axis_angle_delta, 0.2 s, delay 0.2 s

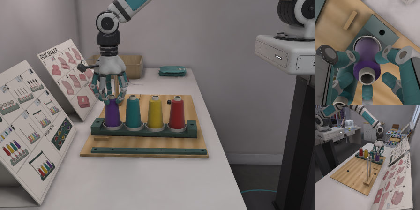R 711 91 138, 0 -1 -100, -34 -94 0, 48, tips 0 -33 147, 30 -10 146, 19 26 147, -18 25 147, -30 -10 146. Base. Camera 562 1058 471, -1 -94 -35, -100 1 1

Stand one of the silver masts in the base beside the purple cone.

position: 0.0 0.1 1.1; rotation: 0.02 -0.52 0.86 0.5; gripper: 5.4; thumb: 0.0 -0.3 0.0; index: 0.3 -0.1 0.0; middle: 0.2 0.3 0.0; ring: -0.2 0.3 -0.1; little: -0.2 0.0 0.0
base: 0.0 0.0 0.0
